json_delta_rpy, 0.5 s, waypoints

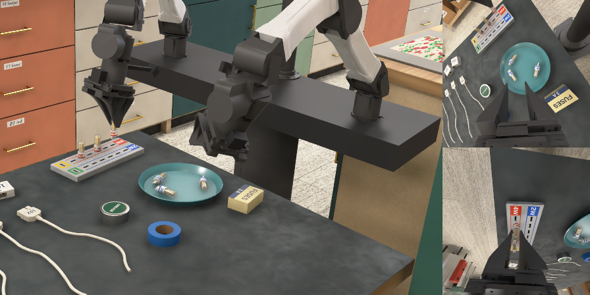R 474 -113 71, 30 -1 -95, 5 100 1, 15. L 518 166 129, 6 -51 -86, -84 44 -32, 34. Camera 1528 945 697, -74 -53 -41, -61 79 8

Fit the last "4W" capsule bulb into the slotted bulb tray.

{"right": {"position": {"x": -0.9, "y": -3.3, "z": -7.4}, "rotation": {"roll": -0.8, "pitch": 0.5, "yaw": 1.4}, "grip": 0.14}}
